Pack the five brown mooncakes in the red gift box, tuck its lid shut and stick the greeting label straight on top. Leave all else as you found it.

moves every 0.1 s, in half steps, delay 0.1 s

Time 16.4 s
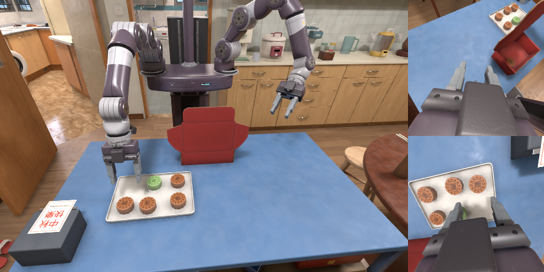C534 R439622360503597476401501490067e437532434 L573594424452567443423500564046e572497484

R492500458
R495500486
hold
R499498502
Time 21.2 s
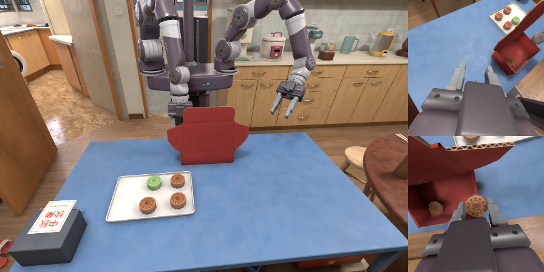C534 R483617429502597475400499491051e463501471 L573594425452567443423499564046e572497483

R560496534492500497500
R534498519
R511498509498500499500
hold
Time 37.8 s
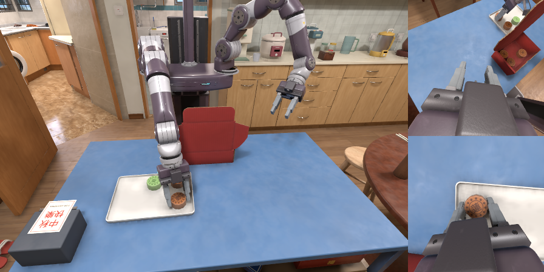C534 R481639359512594468407500463052e458550434 L573594425452567443423500564046e572497484

R499500502498500499497
R496494502
R496472502
R493446505501502498500
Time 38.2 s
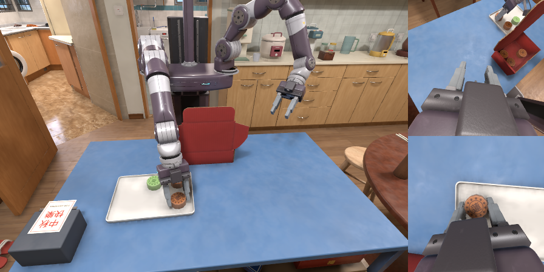C534 R481638359513594468407500463052e458547435 L573594424452567443423499564046e572497484

R474430520504504501500
R449430539508504503500
R426448556510506503500
R414472567512506504500
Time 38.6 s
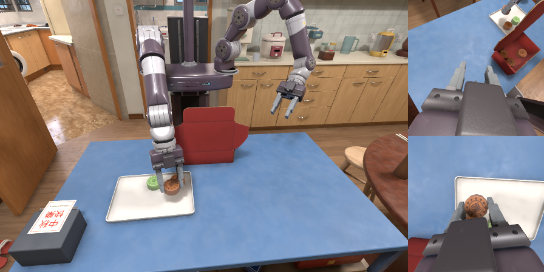C534 R472625366511595471406500466052e453530437 L573594425452567443423499564046e572497484

R414488577515508504500
R417490583516508505500
R428490588516508505500
R439488597518508506500
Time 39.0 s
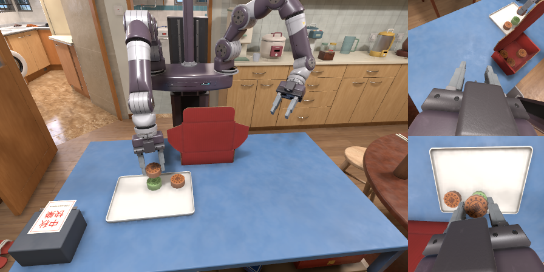C534 R455623382507598480404501471052e445518442 L573594424452567443423499564046e572497484

R453488608521508506500
R472490613521508506500
R500490610516510505500
R529490602510510503500
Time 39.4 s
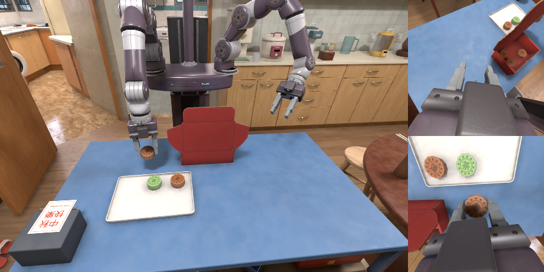C534 R450621404502600492403500478052e444508449 L573594425452567443423499564046e572497484

R564490578499510502500
R586492555490508500500
R599494532482508496500
R606494517478508496500
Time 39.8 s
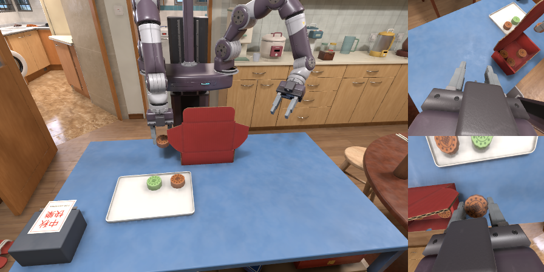C534 R466620416501599486401499484052e454503457 L573594425452567443423499564046e572497484

R609494510475508496500
R608494508477508494500
R591494508479506494500
R571496507484504495500
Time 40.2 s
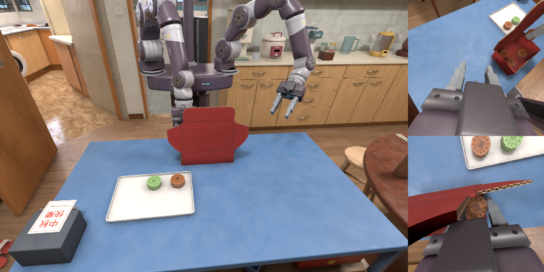C534 R488618418503595470401499490052e465506467 L573594425452567443423499564046e572497483

R540496504490502497500
hold
hold
hold
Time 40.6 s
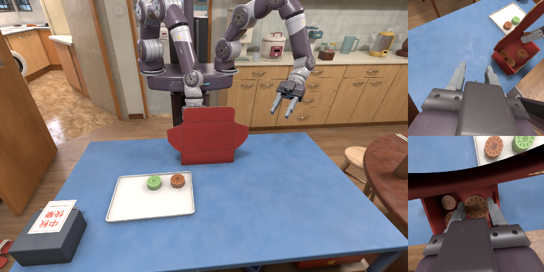C534 R493618418503594465400500491052e467508470 L573594424452567443423499564046e572497483

R498518493
R497540488501500498500
R497558488
R496566492500500500500
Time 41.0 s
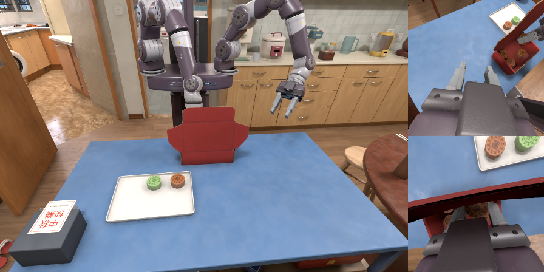C534 R493626416504594466400501491052e468514467 L573594425452567443423500564046e572497483

R496562499
R498548503
R498540503
R499536502500500500507
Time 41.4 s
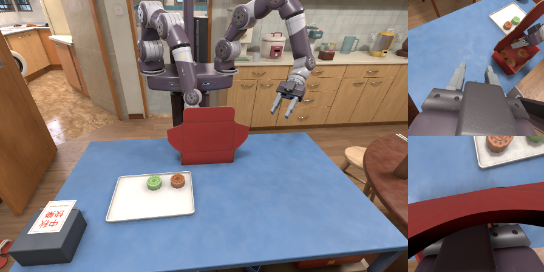C534 R493637415503594466400500491052e469525465 L573594425452567443423500564046e572497484

R499522502
hold
hold
R498494503
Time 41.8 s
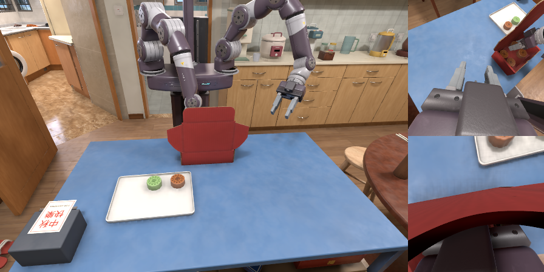C534 R493640415503594466400500491059e470527465 L573594424452567443423499564046e572497483

R497472500
R499444502
R501416506
R497404513502498501500e495412513 Le499500502
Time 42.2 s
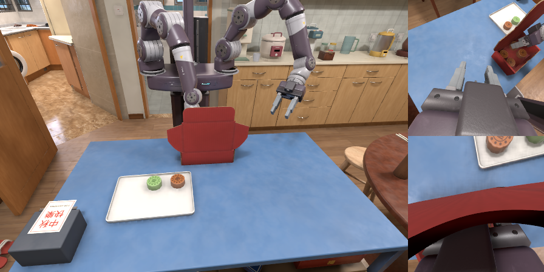C534 R493630415503594466400500491059e469518467 L573594424452567443423499564046e572497483

R480422515505490504500
R462452513511478506503
R447480512515472510500
R441496510517470511503
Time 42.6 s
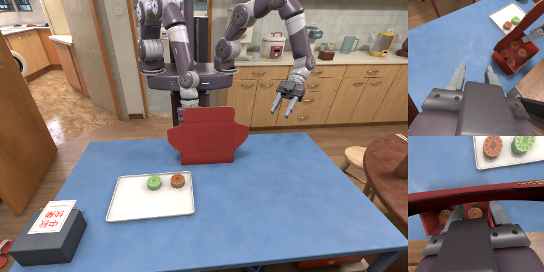C534 R487618418504596473403497478062e465504465 L573594425452567443423499564046e572497484

R439502510517468511500
R437502509517466511500
R437502509517466511500
R439500510517468508504
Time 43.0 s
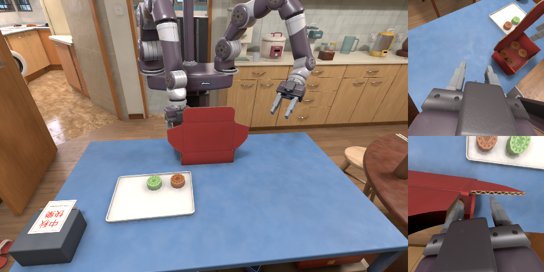C534 R474619420501599485411494455063e460501458 L573594424452567443423499564046e572497484

R439500510517468508500
R439500510515466510500
R437500509515466510500
R438500507515468510500
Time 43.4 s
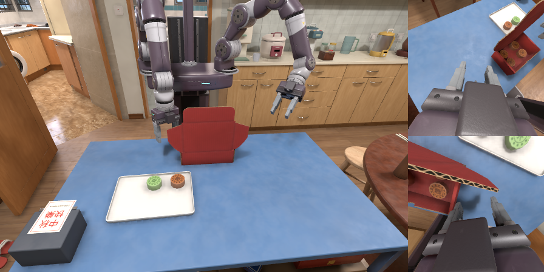C534 R461620421497600497424496435067e453501454 L573594424452567443423499564046e572497484

R442502500515466510500
R446502488513464510500
R455502470509464505500
R466504453506464502500
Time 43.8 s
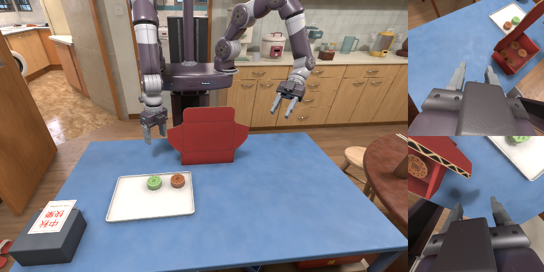C534 R450620419492600505443499418067e448503450 L573594425452567443423500564046e572497484

R479504430502464497500
R492506413499464494500
R508506402496466492500
R525506397494468488500
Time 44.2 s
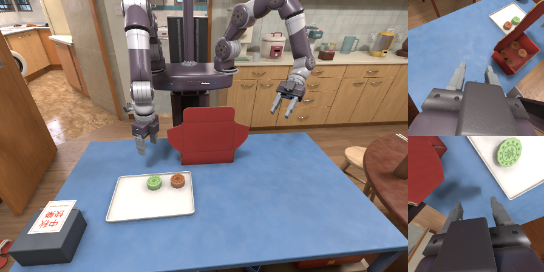C534 R448622401494600504467502406067e446511443 L573594424452567443423500564046e572497484

R548506406492472484500
R571506419492474481500
R590504441494478482500
R602504461494482482500
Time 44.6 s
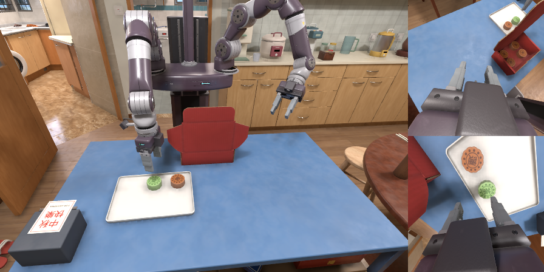C534 R462623384505600501485502401067e449523437 L573594424452567443423500564046e572497484

R594502480495488483500
R575500492497494488500
R542500498498498493500
R514500501
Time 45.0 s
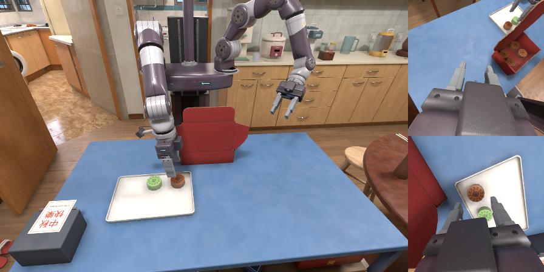C534 R477624381513599500491501400067e455528437 L573594425452567443423499564046e572497484

hold
hold
R502518501
R506538502500498497500
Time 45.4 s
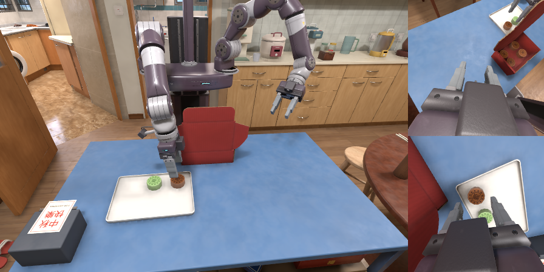C534 R478625381513599499491500400067e456529437 L573594425452567443423500564046e572497484

R505548504
R502548501498500499500
R499544502
R498538503
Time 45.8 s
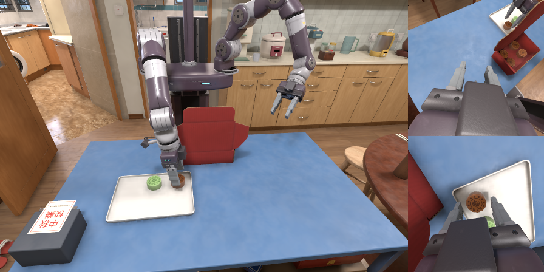C534 R479635381514599499492500400067e456537435 L573594424452567443423499564046e572497484

R499522502
hold
hold
R498496503500500500497
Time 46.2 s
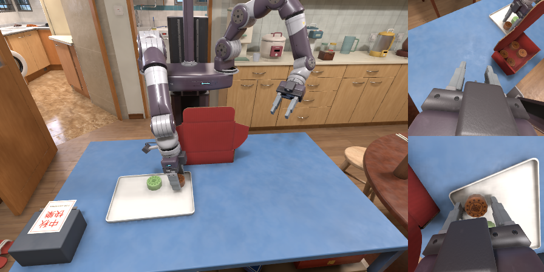C534 R479639381514599499492500400067e457539435 L573594424452567443423499564046e572497484

hold
R498498503500500500497
hold
R497498500498500499497
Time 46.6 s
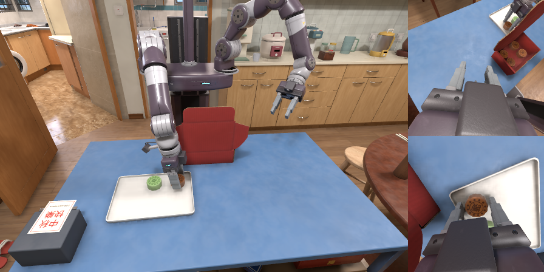C534 R479638381514599499492500400061e457539435 L573594424452567443423499564046e572497484

hold
R499498502500500500497
hold
R499498502500500500497
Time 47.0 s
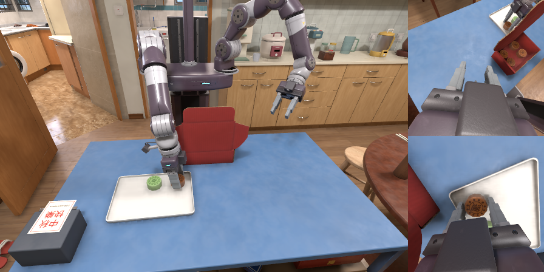C534 R479638381514599499492500400055e457539435 L573594425452567443423499564046e572497484

hold
R498498503500500500497
hold
R498494503500500500497
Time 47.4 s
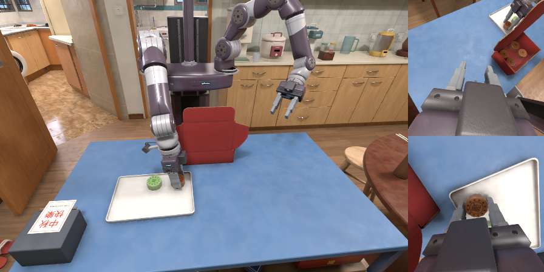C534 R479638381514599499492500400051e457539435 L573594424452567443423499564046e572497484

R496472502
R492444501
R466428504
R436430511500498500500
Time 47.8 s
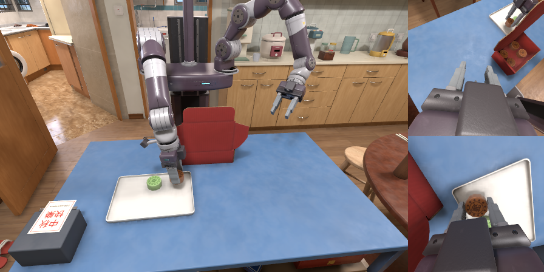C534 R476629381514599498492500400051e455531436 L573594424452567443423499564046e572497484

R414452529
R409472548501498498500
R426484574501496498500
R450488596
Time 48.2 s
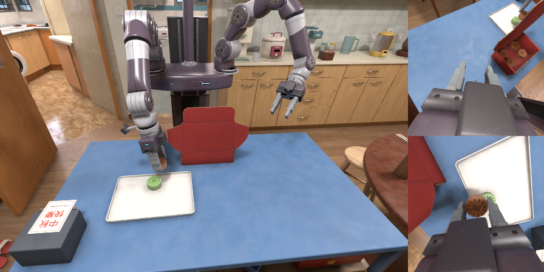C534 R459622390515599499494500400051e445517440 L573594424452567443423499564046e572497484

R472490610502498501500
R488490615502498501500
R516490609502496501500
R543490597502496501500
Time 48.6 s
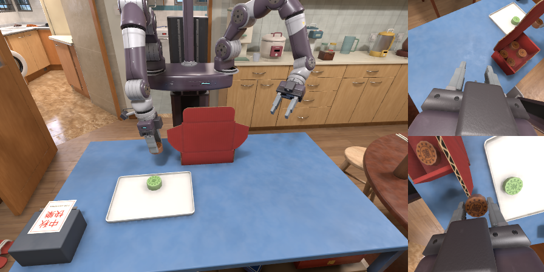C534 R457620413515599498496499400051e444505450 L573594425452567443423499564046e572497484

R572490577502496501500
R595490554502496501500
R607492533
R610492518501496498500
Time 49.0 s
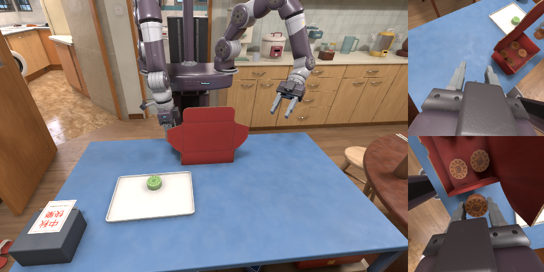C534 R475618424514599499498499400051e456501456 L573594425452567443423499564046e572497484

R611492511
R609492510501498498500
R595492508501498498500
R573494507
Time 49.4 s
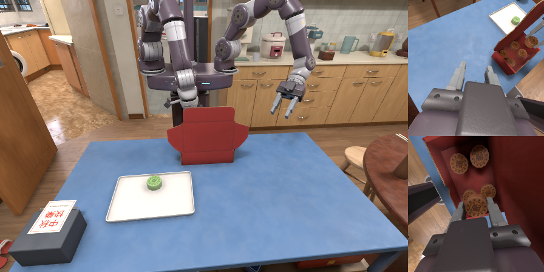C534 R498617426514599500500500400051e469503459 L573594424452567443423499564046e572497484

R542496505
hold
R502498501
hold
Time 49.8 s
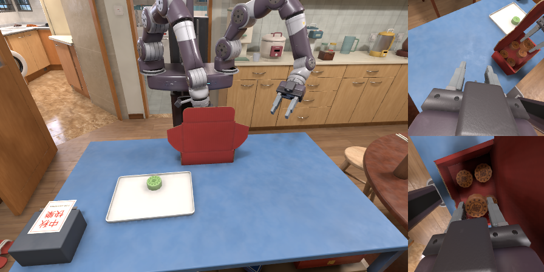C534 R503617427514599500500500400051e472504460 L573594424452567443423499564046e572497484

R502502501
R508518499
R512538497500498500500
R511556499
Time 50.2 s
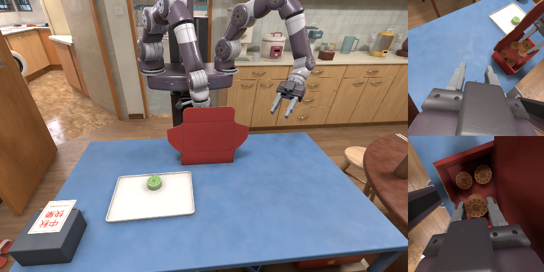C534 R505621426514599500501500400051e474507458 L573594425452567443423500564046e572497484

R508564499
R503560500
R499550502
R498542503
